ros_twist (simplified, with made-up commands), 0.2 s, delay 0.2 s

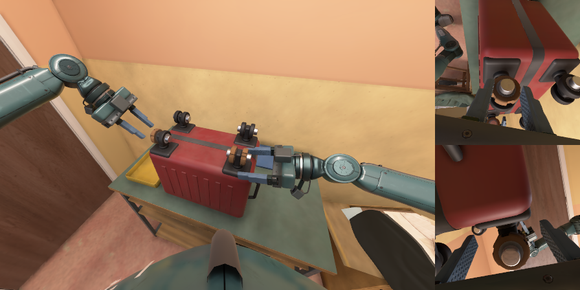R 397 -69 285, 30 92 -25, -95 30 -1, 88. L 489 246 328, 7 -57 -82, 91 -30 28, 37. Base. Head 2 41. Camera 114 3 591, 76 3 -65, 3 -100 0

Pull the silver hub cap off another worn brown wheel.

right_twist: {linear: {x: 0.000, y: 0.001, z: -0.018}, angular: {x: 0.00, y: 0.00, z: 0.00}}
right_gripper: {position: 0.088}
left_twist: {linear: {x: 0.001, y: -0.019, z: -0.020}, angular: {x: 0.00, y: 0.00, z: 0.00}}
left_gripper: {position: 0.037}
cmd_vel: {linear: {x: 0.000, y: 0.000}, angular: {z: 0.00}}
head: {pan: 0.00, tilt: 0.00}
